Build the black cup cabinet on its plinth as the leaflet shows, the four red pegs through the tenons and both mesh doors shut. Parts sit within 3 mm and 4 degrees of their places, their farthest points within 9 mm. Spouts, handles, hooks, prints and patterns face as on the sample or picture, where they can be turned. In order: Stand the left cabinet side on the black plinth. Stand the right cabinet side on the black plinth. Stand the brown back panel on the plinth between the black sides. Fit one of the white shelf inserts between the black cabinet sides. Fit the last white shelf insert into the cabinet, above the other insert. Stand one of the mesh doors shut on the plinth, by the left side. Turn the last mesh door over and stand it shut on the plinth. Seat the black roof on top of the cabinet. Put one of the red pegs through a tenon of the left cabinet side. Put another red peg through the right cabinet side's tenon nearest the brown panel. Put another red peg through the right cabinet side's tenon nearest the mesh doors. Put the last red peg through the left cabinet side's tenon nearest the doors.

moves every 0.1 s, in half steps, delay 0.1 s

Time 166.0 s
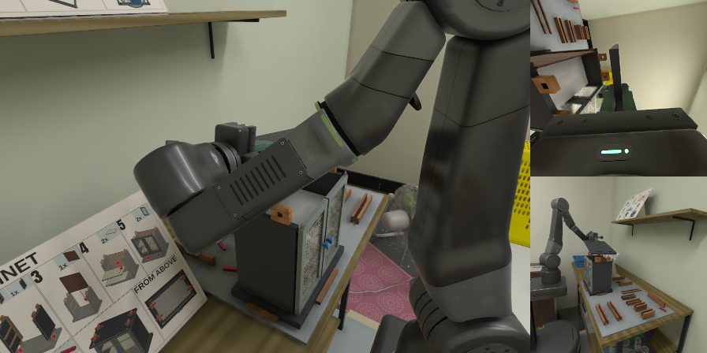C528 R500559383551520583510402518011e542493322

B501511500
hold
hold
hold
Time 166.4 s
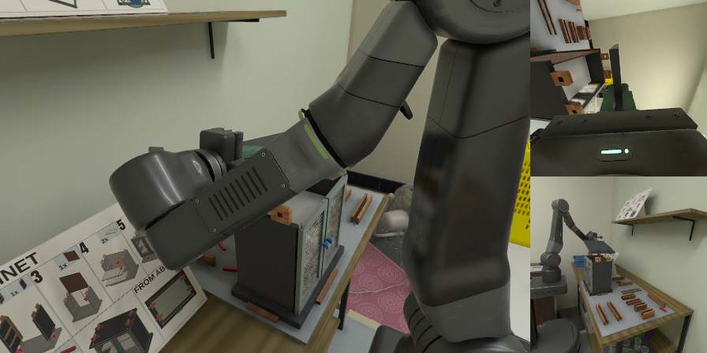C528 R498558380551520583510402518011e540493320

hold
hold
hold
hold
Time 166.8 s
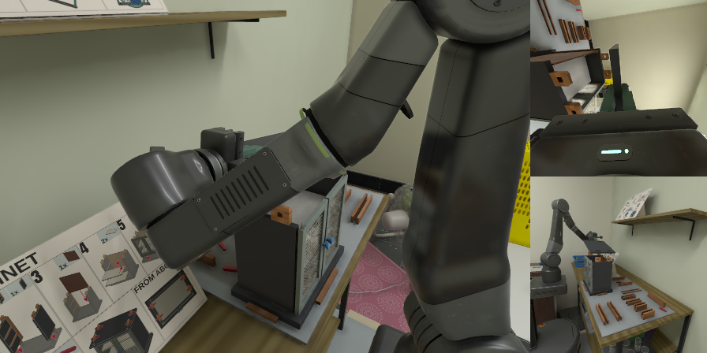C528 R498558380551520583510402518011e540493320

R501516498510500493500
R502534496516500490500
R500550496522498486500
R501560494525498485500
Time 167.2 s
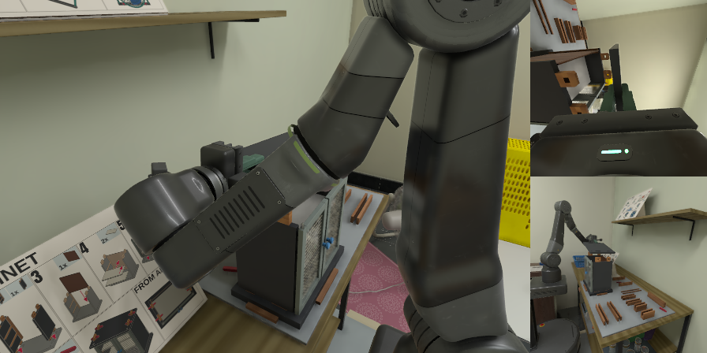C528 R498566380551509585504400508011e531496320

R502558496518500489500
R503544499511500494500
R504522500
hold
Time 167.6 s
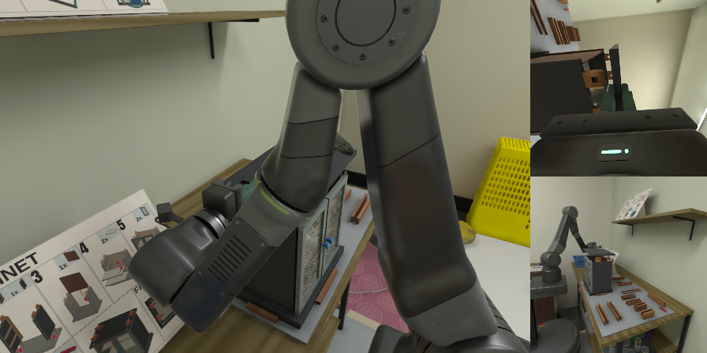C528 R498576379551500586500400500011e518501320

hold
hold
R503506499
R501516498
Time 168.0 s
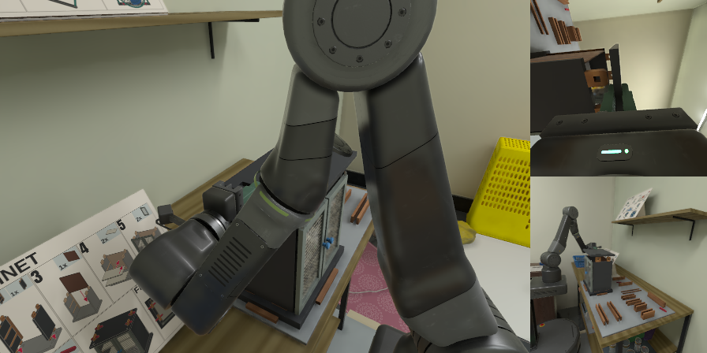C528 R498577379551500586500400500011e517502320

R500520500
R502518501
R504516500501500498500
R502518501497500503500
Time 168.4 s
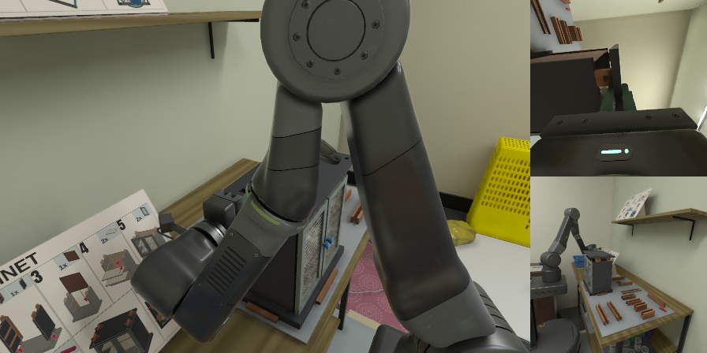C528 R498580379551499586499400499011e514503320

R502520501494502504500
R502520501
R502516501494500504500
R501516503492500503500
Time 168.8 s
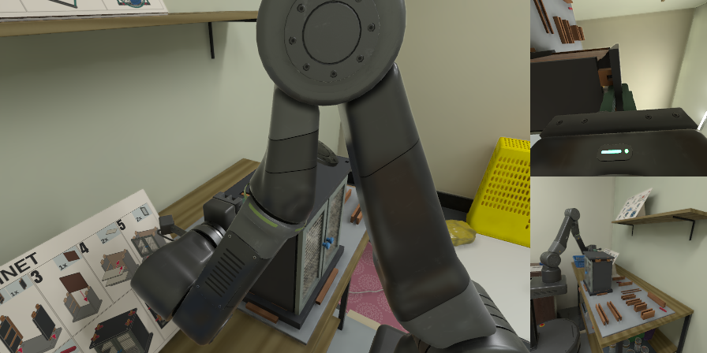C528 R498582379552501586499400502012e513504320

hold
hold
hold
R499498502503500497500
hold
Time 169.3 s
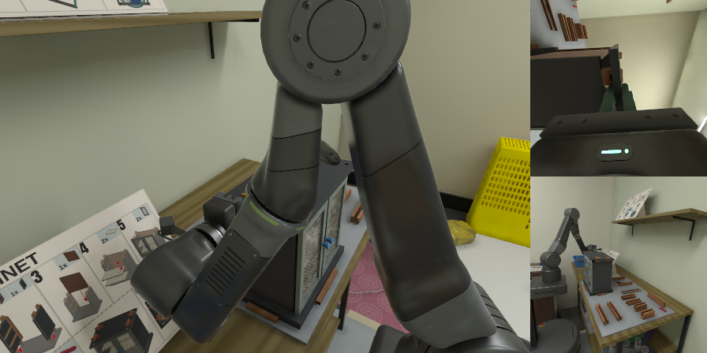C528 R498582379552502586497400504012e514504320

hold
R502498501
R502498501503500497500
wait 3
R502500501500500500510
R502500501500500500504
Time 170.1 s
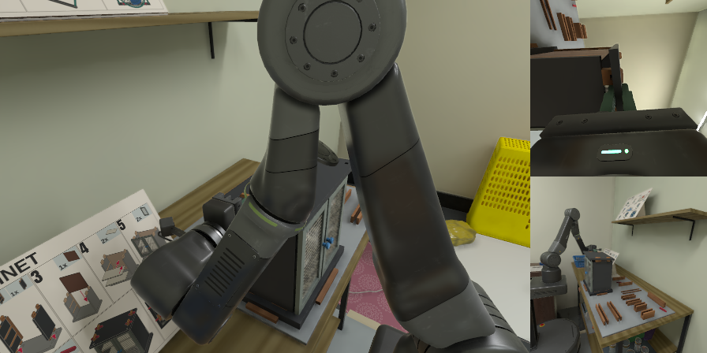C528 R498582379552502585497400504011e514503320

hold
hold
hold
hold
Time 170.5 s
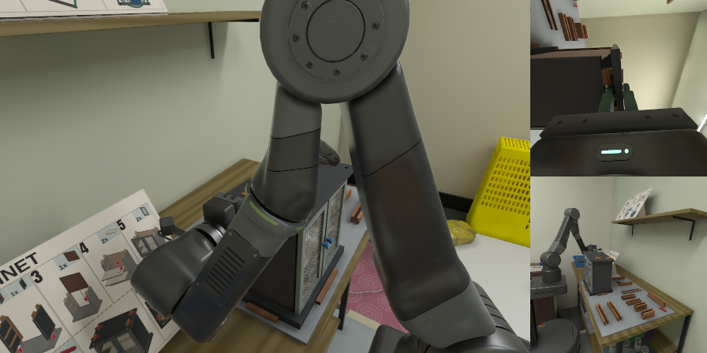C528 R498582379552503585497400505015e514503320

hold
hold
R501500498
R500500496499500502500
R497502492498500504500
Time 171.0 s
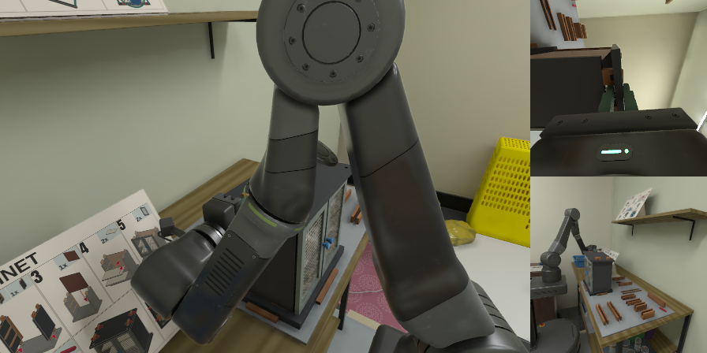C528 R498582379552502585497400504016e513504320

R496502489500500504500
R496502489500500504500
R496504489500500504500
R494504489500500504500
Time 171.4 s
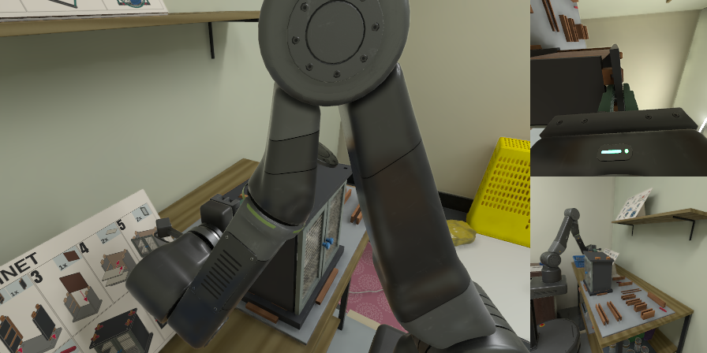C528 R497582377552504585500400504016e514504318

R494504489498500504500
R495508491498500504500
R498512495
R500514496
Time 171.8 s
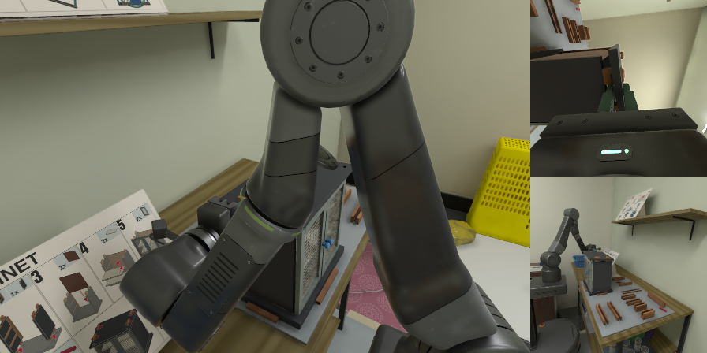C528 R496583376552505586502400505016e513504318

R502498501500500500500
R503496499
hold
hold
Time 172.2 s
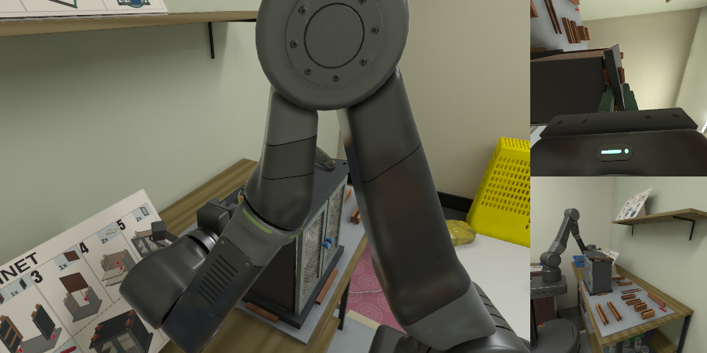C528 R495583375551504586502400504015e513504317

hold
hold
R501500498497500497500
R500500496496500494500
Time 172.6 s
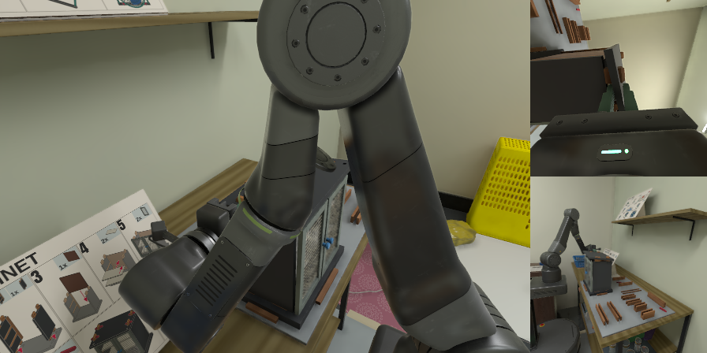C528 R495583375552505586502400505015e513504317

R501498494497500492500
R501498494498500490500
R500500496499500493500
R502500496499500493500
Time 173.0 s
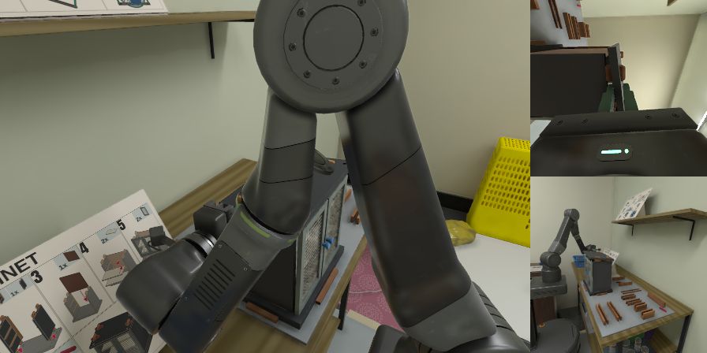C528 R495583374552503585495400507015e512504317

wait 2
R502498501500500500484
hold
R502500501
hold
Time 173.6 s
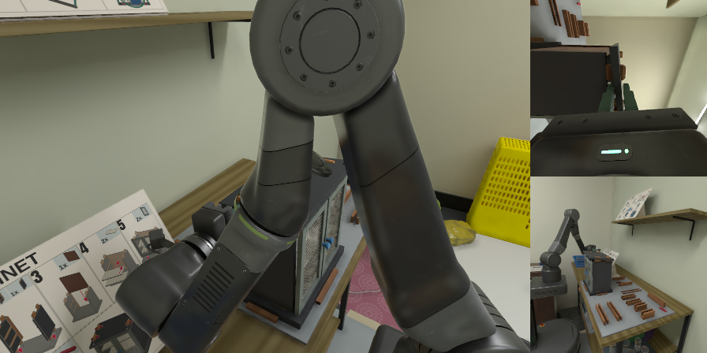C528 R495583373552502585493401507015e512505316

hold
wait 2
R502496501503500503500
R505494504505500509500
R506490507507500510500
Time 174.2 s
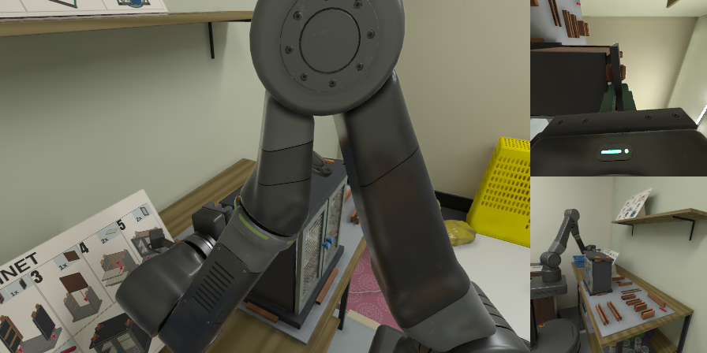C528 R495583374552503585495400507011e513504317

R506490507507500508500
R506492507508500506500
R506492507509500504500
R505494504
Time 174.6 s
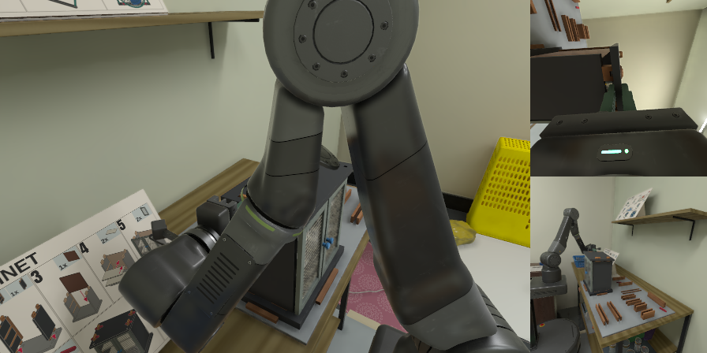C528 R496582375552504585500400505011e514503317

hold
hold
R505496503
R506496505
R505500504
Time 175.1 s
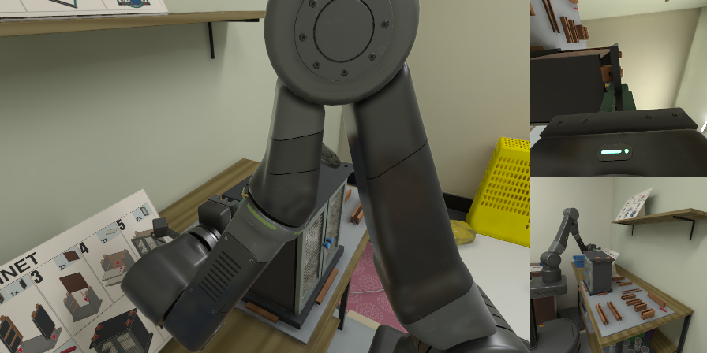C528 R496581376552504586502400504011e515503318

R504502502
R502508501
R502510501
R502510501
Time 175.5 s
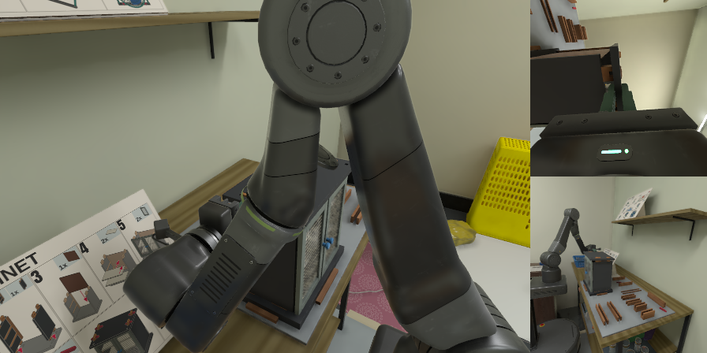C528 R496582376552501586499400502011e513504318

hold
hold
R504502502498502508500
R504496502496502509515
R502496501497500507500
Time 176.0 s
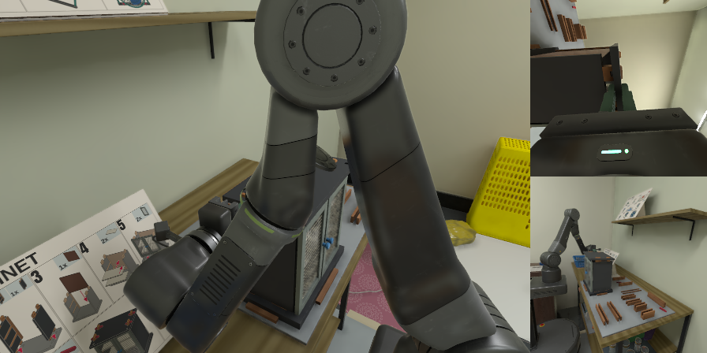C528 R497582376552502585499400503011e513504318

hold
hold
R501498498
R494498489
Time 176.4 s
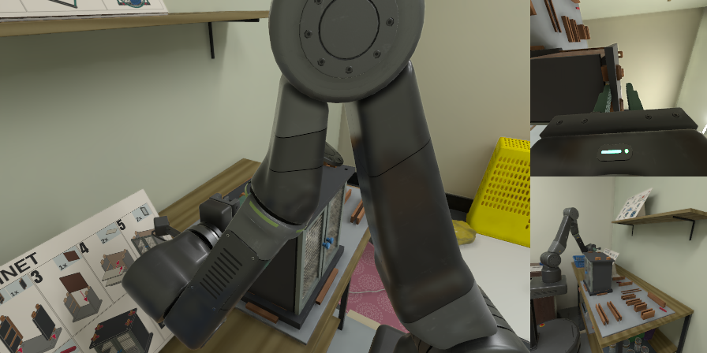C528 R497582376552506585502400505026e515503318

R488496474
R478496461
R475496458501502503473
R487494470498508510500
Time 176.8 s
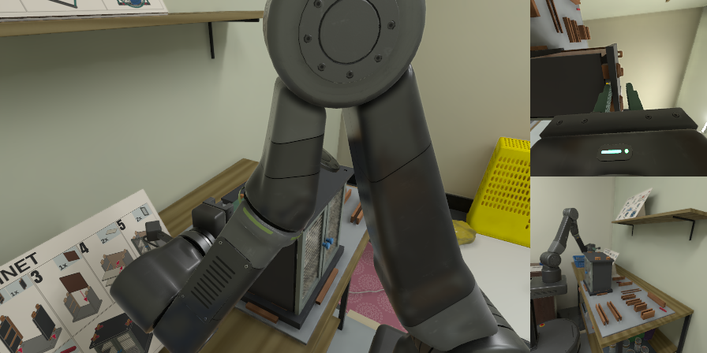C528 R494581371552505585502400505026e514503315

R502492486495516520500
R509490495494520528500
R509488495491522529500
R511486496491522529500
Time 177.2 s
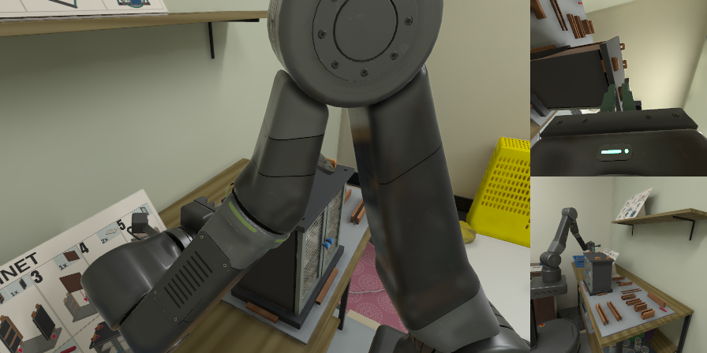C528 R492579366560518578519402507000e519501315

R512484499493522530500
R515482500493522530500
R515480500493522530500
R514482502494522528500
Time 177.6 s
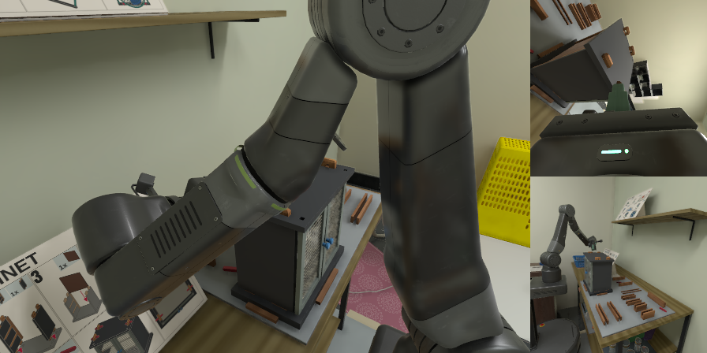C528 R494576366566534567540409508000e525498317

R514482504494522528500
R515482505493522530500
R517484506491522529500
R517488510491522529500
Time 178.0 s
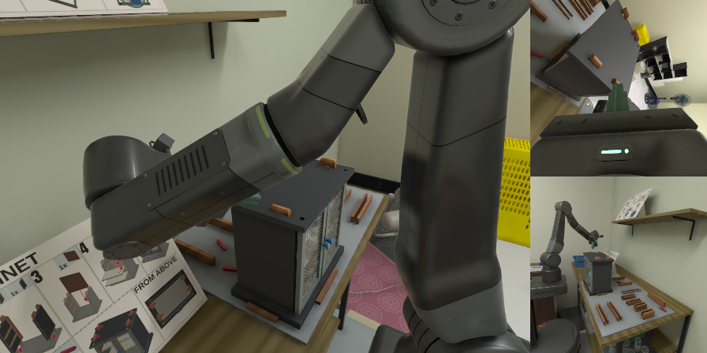C528 R497572367566553553560420504000e535495319

R518490513493522530500
R518492513493524530500
R520496514494524528500
R519500516494522528500
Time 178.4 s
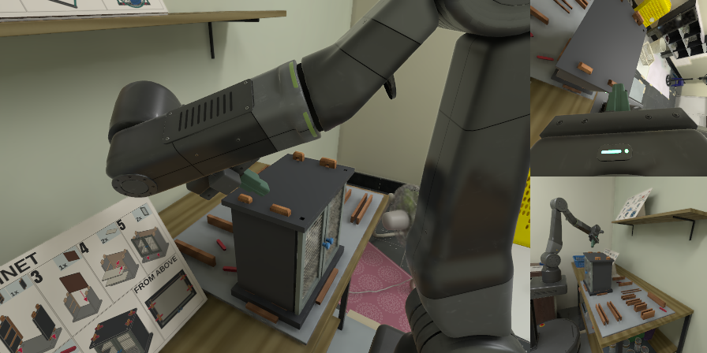C528 R501570370559572536578438495000e547492321

R518502517493522530500
R518502517493522530500
R518504517494522528500
R518506517494522528500
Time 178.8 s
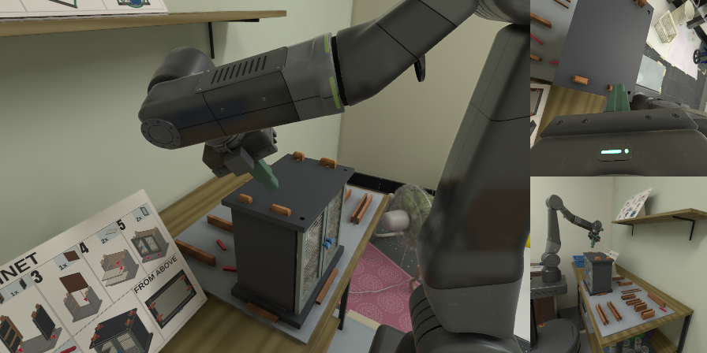C528 R505571373547586523588456483000e556490321

R518506519491522529500
R518506519491522529500
R516506518494522528500
R513506515494524528500
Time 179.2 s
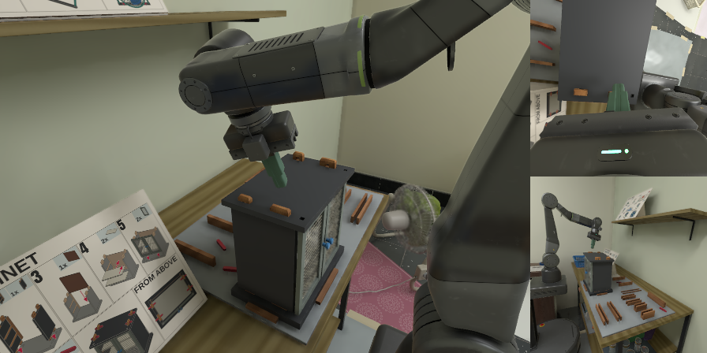C528 R509572377532594511592473472000e562490320

R511506514493524530500
R509508513494522528500
R508512510495520526500
R506520507494516522500
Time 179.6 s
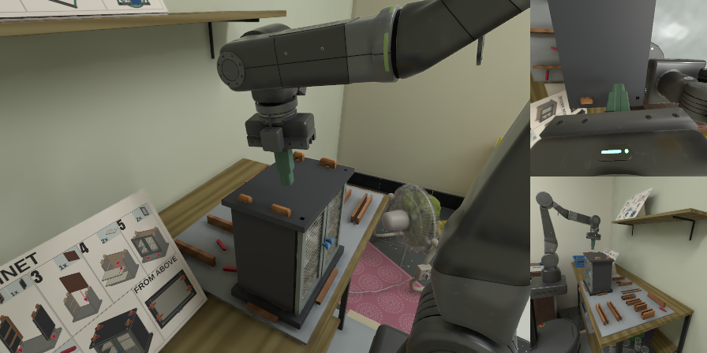C528 R512574381509600502589493454000e568490316

R503524503498512514500
R499516502499506506500
R500504500499502502500
hold
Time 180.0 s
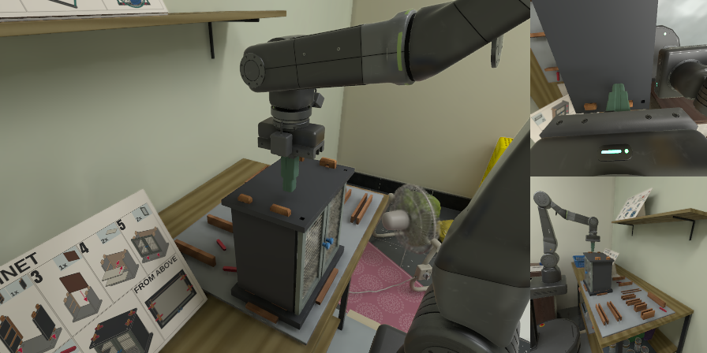C528 R512578382500600499585500448000e569490316

hold
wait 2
R498502499
hold
hold
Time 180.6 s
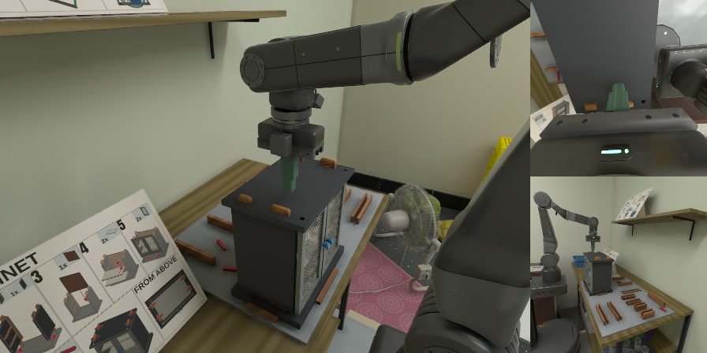C528 R512578382500600499585500448000e569490316

hold
R500510500
R500520500
R500522500
R501520498
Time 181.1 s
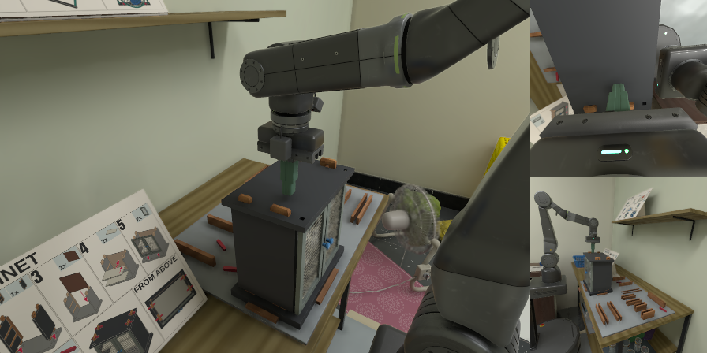C528 R512581382500600499585500448000e568490317

R501512498
R499504502
R500502504
R502504505
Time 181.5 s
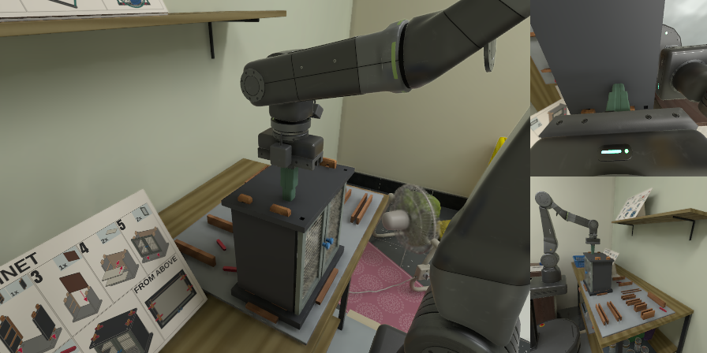C528 R512583382500600499585500448000e567490317

R503504503
hold
hold
R500498500
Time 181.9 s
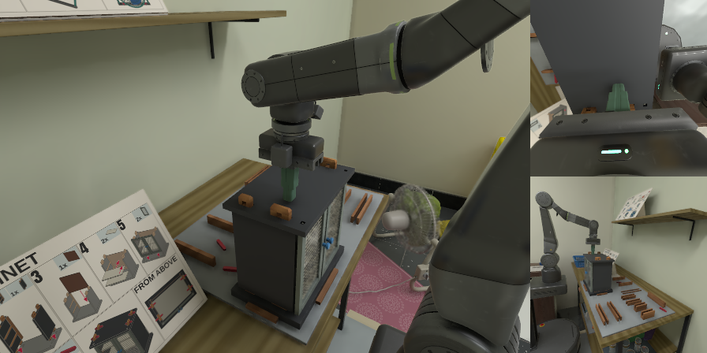C528 R512584383500600499585500448000e567490317

R500490500e500492500
R500476500e500476500
R500462500e500462500
R500452500e503458499
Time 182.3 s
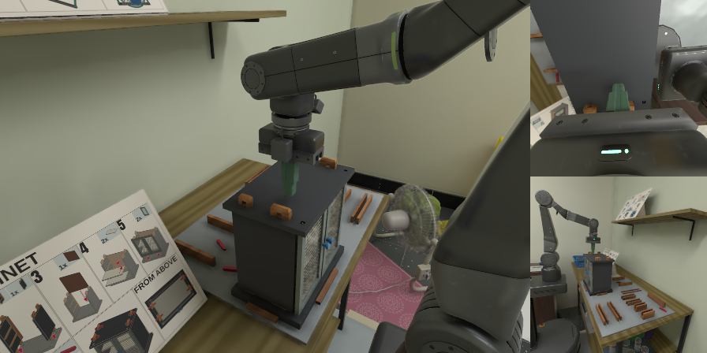C528 R512578383500600499585500448000e567485317

R500450500e503460497
R501456498e501462498
R501460498e500460500
R500460500e500458500
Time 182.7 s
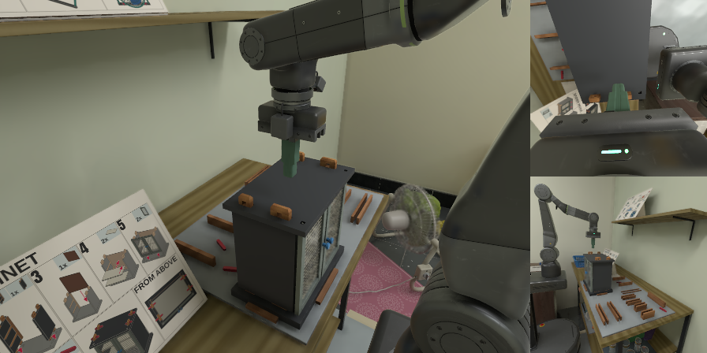C528 R512568383500600499585500448000e568476317

R500460500e500458500
R501460498e500460500
R501466498e499460502
R500478500e496464505
